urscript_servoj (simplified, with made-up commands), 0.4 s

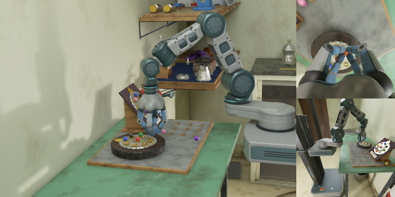R joints 17 -47 18 110 0 52 -65, 531 131 96, 0 0 -100, -9 100 0, 12, tips 0 -15 157, 15 0 157, 0 16 158, -16 0 157. Torso joints 577. Base. Camera 13 1668 688, 32 -91 -27, -95 -31 -5
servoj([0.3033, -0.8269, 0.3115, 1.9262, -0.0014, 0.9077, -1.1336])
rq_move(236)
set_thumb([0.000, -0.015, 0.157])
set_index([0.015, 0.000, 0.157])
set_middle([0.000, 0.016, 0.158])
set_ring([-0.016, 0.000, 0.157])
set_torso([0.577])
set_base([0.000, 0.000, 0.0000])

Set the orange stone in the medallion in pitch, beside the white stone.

servoj([0.2745, -0.8098, 0.3544, 1.8778, -0.0014, 0.9132, -1.1306])
rq_move(255)
set_thumb([0.000, -0.001, 0.149])
set_index([-0.003, 0.000, 0.147])
set_middle([0.000, -0.006, 0.145])
set_ring([0.005, 0.000, 0.145])
set_base([0.000, 0.000, -0.0001])
